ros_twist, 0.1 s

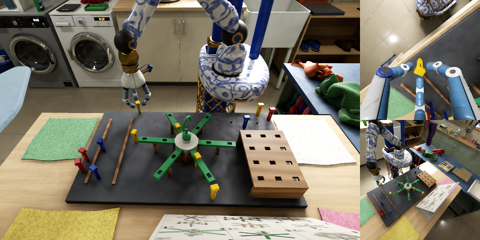R 301 -409 87, 0 0 -100, 93 38 0, 32, tips 0 -24 147, 20 12 147, -21 12 146. Base. Camera 965 -214 614, -73 -2 -69, -2 100 -1

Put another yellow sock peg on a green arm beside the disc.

twist: {linear: {x: 0.000, y: 0.000, z: 0.000}, angular: {x: 0.00, y: 0.00, z: 0.00}}
gripper: {position: 0.023}
thumb: {thumb_x: 0.000, thumb_y: 0.020, thumb_z: 0.000}
index: {index_x: -0.020, index_y: -0.010, index_z: 0.000}
middle: {middle_x: 0.020, middle_y: -0.010, middle_z: 0.000}
cmd_vel: {linear: {x: 0.000, y: 0.000}, angular: {z: 0.00}}
